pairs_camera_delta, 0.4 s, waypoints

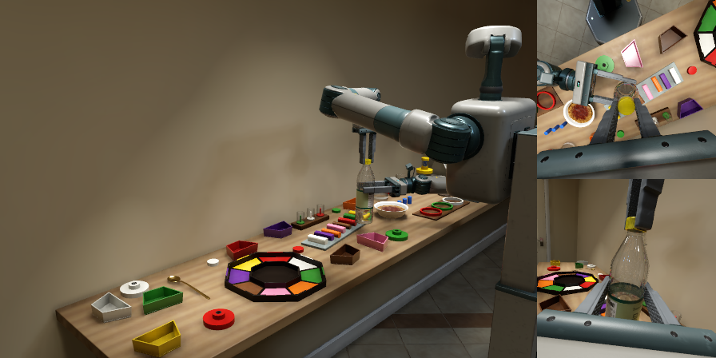R 395 37 2025, -99 5 -13, -14 -25 96, 66. L 404 -77 1997, 0 97 25, -87 12 -47, 34. Base. Camera 764, -1 -97 -26

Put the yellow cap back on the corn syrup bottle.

R: position x=+0 y=-1 z=-2 rotation rx=-0.1 ry=-8.3 rz=-2.4 grip=-4 | L: position x=+0 y=+0 z=+0 rotation rx=+0.7 ry=+55.0 rz=+14.1 grip=-6 | base forward=+0 left=+0 turn_left=+0.0
